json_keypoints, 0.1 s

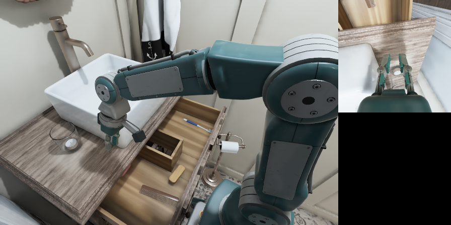R 459 93 354, 11 22 -97, -3 98 22, 16. Camera 159 283 803, 34 -62 -70, -87 -50 2
{"arm": {"points": [445.1, 66.7, 470.3, 459.2, 75.3, 350.1, 458.2, 110.7, 357.9]}}

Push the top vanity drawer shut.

{"arm": {"points": [401.7, 30.2, 453.9, 415.4, 47.5, 334.8, 416.0, 79.3, 344.1]}}
